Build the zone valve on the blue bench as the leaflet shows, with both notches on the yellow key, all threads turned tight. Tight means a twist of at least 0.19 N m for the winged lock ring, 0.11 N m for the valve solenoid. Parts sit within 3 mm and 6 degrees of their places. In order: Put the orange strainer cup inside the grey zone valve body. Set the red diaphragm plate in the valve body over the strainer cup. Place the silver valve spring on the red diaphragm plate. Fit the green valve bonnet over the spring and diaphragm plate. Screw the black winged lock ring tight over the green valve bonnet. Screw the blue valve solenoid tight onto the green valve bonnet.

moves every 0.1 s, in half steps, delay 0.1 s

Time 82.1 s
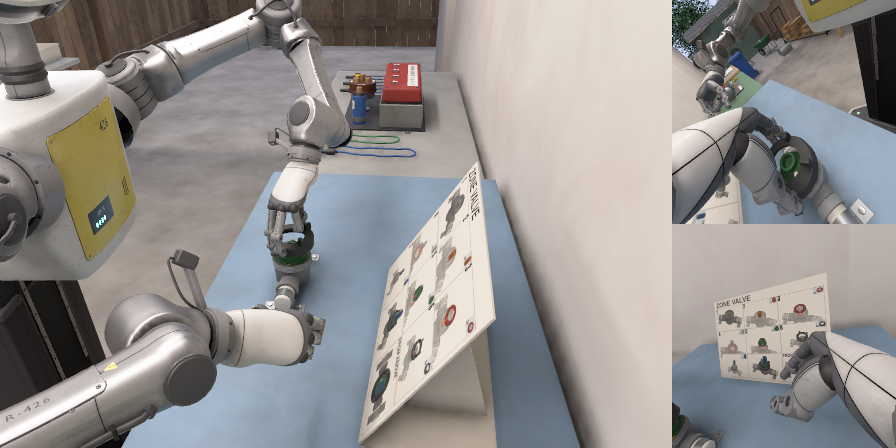C532 R486622381514564575598500482016t515528634i517574635m507547580r489544571e394586284 L476632454502600499535500594085t510502634i526401636m507400635r489454560e467546552

L496508503t499480501
Lt499480501
Lt499480501
Lt499480501
Lt499480501
Lt499480501
Lt499480501
Lt499480501
L499500502t499480501
L498502499t499480501
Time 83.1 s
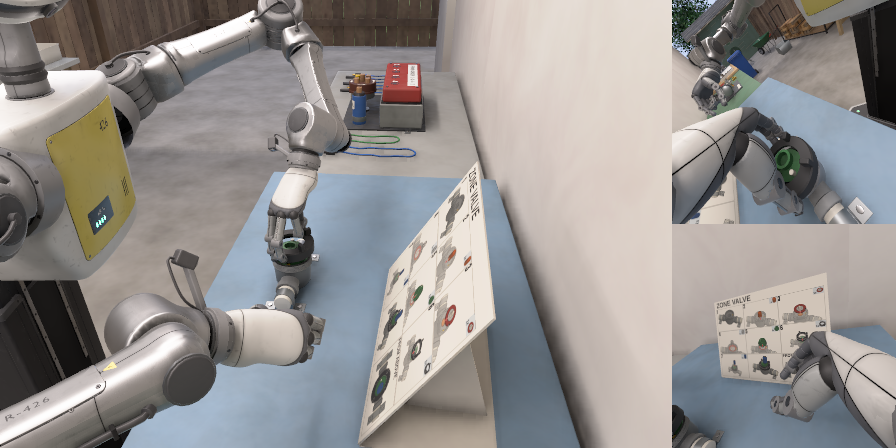C532 R485622381514564575598500482016t515528634i517574635m507547580r489544571e394586284 L475635454503600500535499594085t510502634i526401636m507400635r489454560e467547551

L498504499t499480501
L497508501t499480501
L497510501t499480501
L497512501t499480501
L499512502t499480501
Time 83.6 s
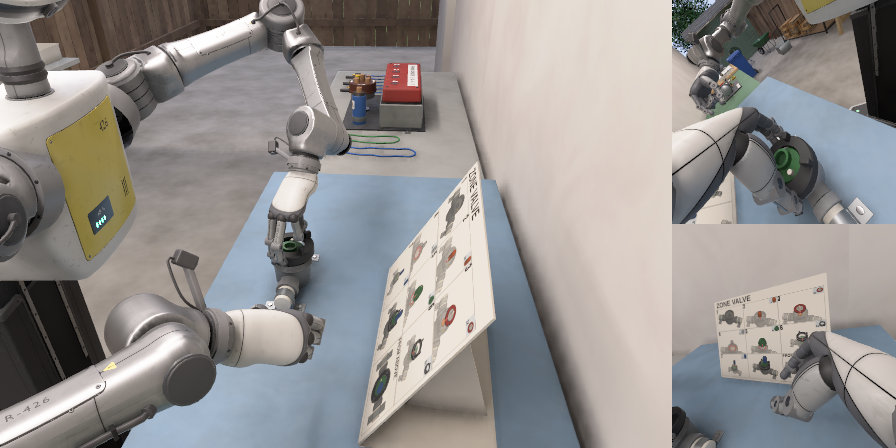C532 R485622381514564575598500482016t515528634i517574635m507547580r489544571e394586284 L475637454503600500535499594085t510502634i526401636m507400635r489454560e468548550

L499510502t499480501
L499508502t499480501
L496504503t499480501
Lt499481501
Lt499481502
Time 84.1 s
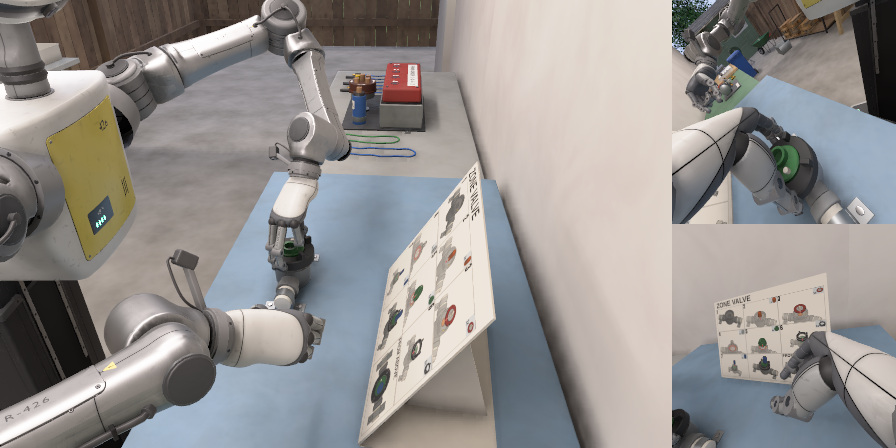C532 R485622381514564575598500482016t515528634i517574635m507547580r489544571e394586284 L475640454503600499535500594085t510501634i526401636m507400635r489454560e469550550

Lt499481502
L498500504500504500500t499481501
L498500504500528500500t499480501
L500500504503560499500t499480501
L500502504503592499500t499481501
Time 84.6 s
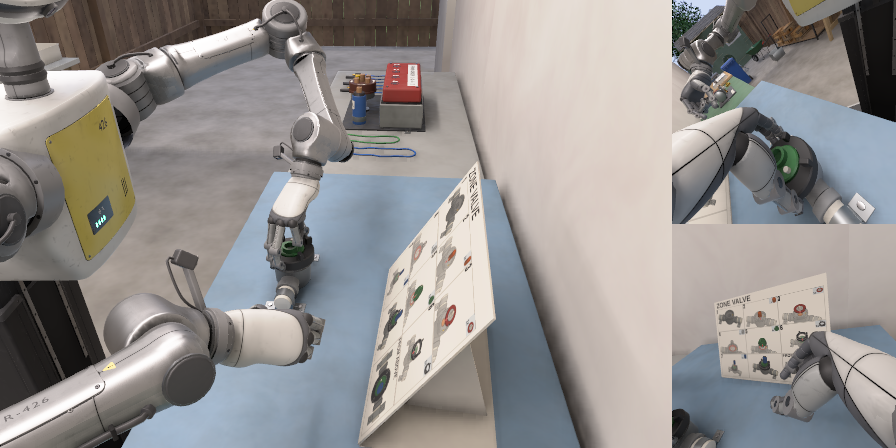C532 R485622381514564575598500482016t515528634i517574635m507547580r489544571e394586284 L475640454503600498547500588085t510501635i526401636m507400635r489454560e469552550

L503500504501612498500t498481501
L503500504501622498500t498481501
L504500502501624498500t498482501m501512499
L504500502503626499500t498482501e543494382
L504500500504624497500t498482501
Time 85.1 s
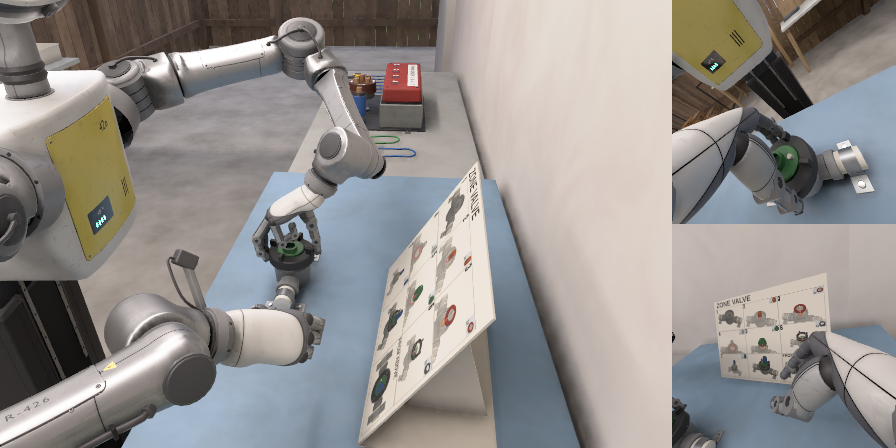C532 R485622381514564575598500482016t515528634i517574635m507547580r489544571e394586284 L476640454501600496598500518085t510501635i526400636m507400635r489454560e480559533

L503500499502626496500t498482501
L503500499502624496500t498482501
L504500497502626496500t498482501e508470409
L502500496502626496500t498482501
L502500496499626497500t498482501i498511501
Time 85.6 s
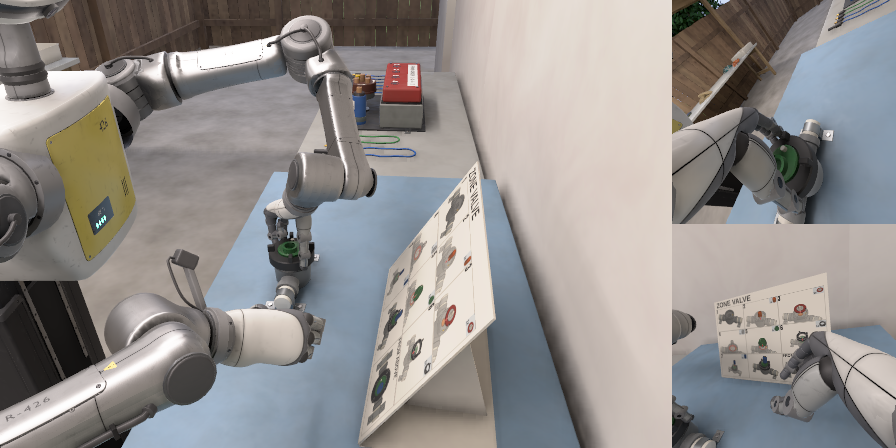C532 R485622381514564575598500482016t515528634i517574635m507547580r489544571e394586284 L476640454497600498550500414085t510501635i526400636m507399635r489454560e485555508

L500498496499624497500t498482501e493458453
L500500496499624497500t498482501
L498500495499624497500t498482501
L497498496498626499500t498482501e484448500
L496498495498626499500t498482501
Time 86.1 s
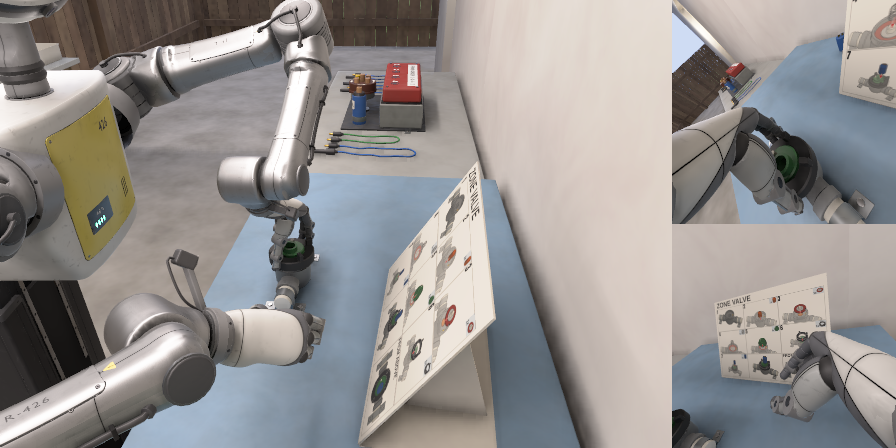C532 R485622381514564575598500482016t515528634i517574635m507547580r489544571e394586284 L477640454497600502455500411085t510501635i525400636m507399635r489454560e484544498

L495498497498626499500t498482501
L495498497497626501500t498482501
L494498499497624501500t498482501e473458583
L494498499497620501500t498481501
L493498501500604500500t498481501m501511500
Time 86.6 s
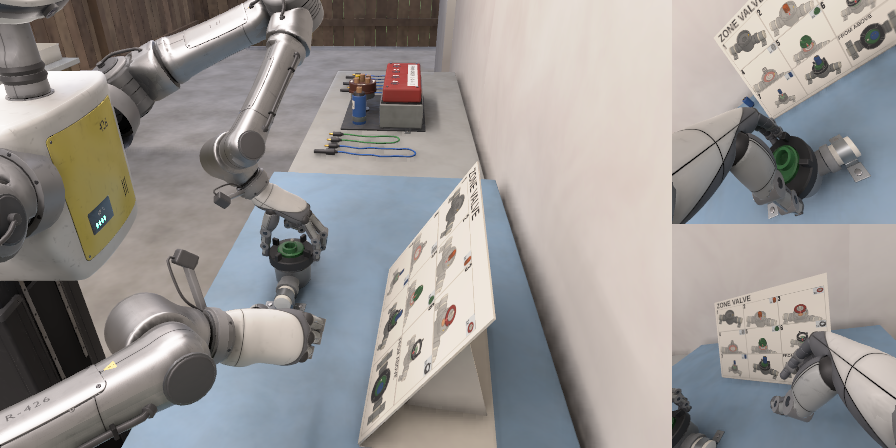C532 R485622381514564575598500482016t515528634i517574635m507547580r489544571e394586284 L476640453500600503400500501085t510501635i525401636m507400635r489454560e479532510

L493498501500582500500t498486501i500507500m501508500e469470565
L495498502499546502500t499495501i500502500m500503500
Lt500500501i500499500m500499500
L496498500499502502500t500501500
Li500499500m500499500
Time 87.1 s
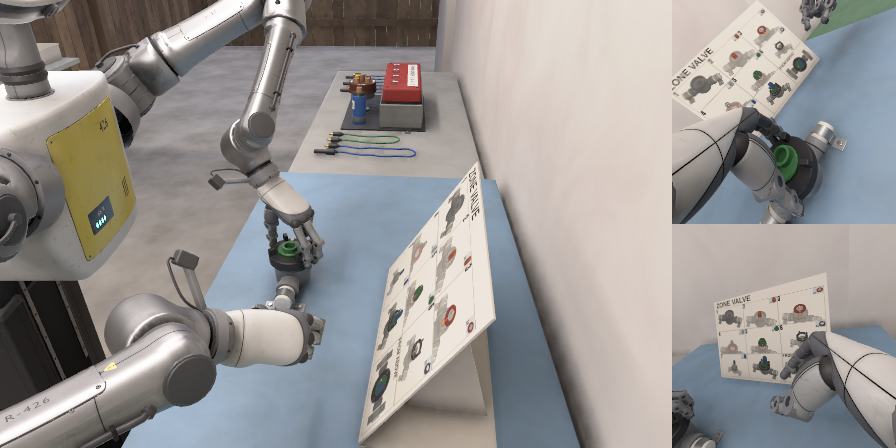C532 R485622381514564575598500482016t515528634i517574635m507547580r489544571e394586284 L476640453502600503418500558088t510503635i525400636m507399635r489454560e473526523

Lm500499500
Lt500502500i500497500m500497500
Lt499505499i500492500m500493500r500501503
Lt499505499m500492500r500502506
Li500495500r500502508
L498498504r500502507
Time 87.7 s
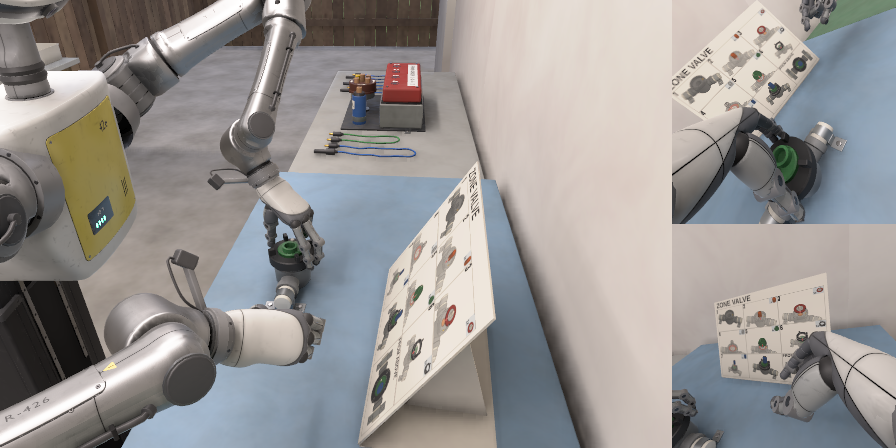C532 R485622381514564575598500482016t515528634i517574635m507547580r489544571e394586284 L476640453501600503418500558100t509508634i525391636m507391635r489455563e473526523

Lr500501505
Lt500499500
hold
hold
L499488502500494500500
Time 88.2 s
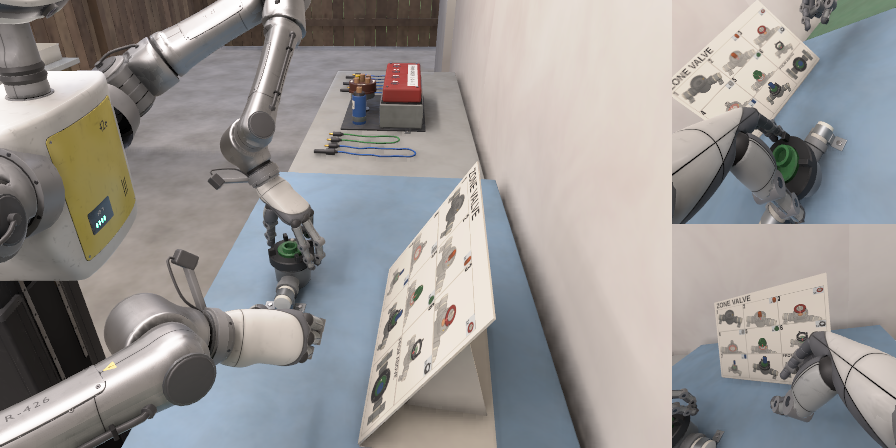C532 R485622381514564575598500482016t515528634i517574635m507547580r489544571e394586284 L476640453501600503418500558103t509508633i525390636m507389635r489457571e472526523

L499476502500484500500
L500474500500456500500
L500480500500426500500e518504441
L500490500500402500500e530518414
L500496500500388500500e531528403
